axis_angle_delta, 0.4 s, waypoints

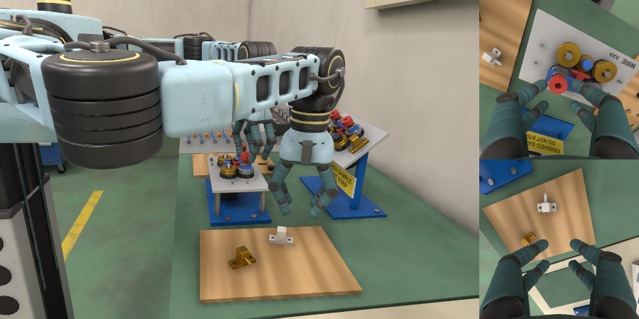R 496 -290 136, 1 1 -100, 94 -35 0, 31, tips 19 -23 131, 19 24 131, -19 23 131, -19 -23 131. L 463 -32 142, 0 0 -100, -39 92 0, 34, tips 19 25 131, 19 -25 131, -19 -25 131, -19 25 131. Base. Camera 308 -759 392, 16 93 -34, 99 -16 3

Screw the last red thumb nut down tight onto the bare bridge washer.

right position: 0.0 0.0 0.0; rotation: -0.99 0.09 -0.07 0.1; gripper: 3.0; thumb: 0.0 -0.1 0.0; index: 0.0 0.0 0.1; middle: 0.0 0.0 0.0; ring: 0.0 0.0 0.0
left position: -1.5 1.1 0.0; rotation: 0.00 0.00 1.00 59.9; gripper: 3.3; thumb: 0.0 0.0 0.0; index: 0.0 0.0 0.0; middle: 0.0 0.0 0.0; ring: 0.0 -0.1 0.0
base: 0.0 0.0 0.0
